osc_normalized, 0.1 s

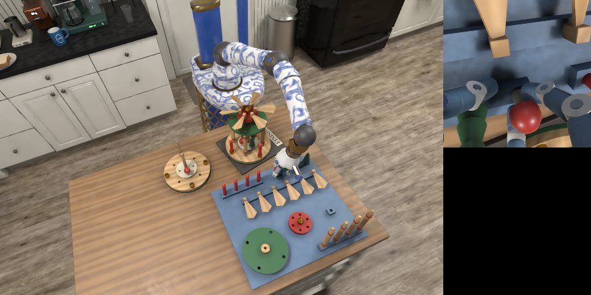R 637 -15 39, -16 -24 -96, -55 -78 29, 22, tips 0 -29 146, 13 6 148, -13 6 148. Base. Camera 1164 -388 1033, -59 16 -79, 37 92 -8

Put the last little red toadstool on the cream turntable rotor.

[0.002, 0.002, 0.023, 0.000, 0.000, 0.000, 0.91, 0.000, 0.000, 0.000, 0.000, 0.000, 0.000, 0.000, 0.000, 0.000, 0.000, 0.000, 0.000]
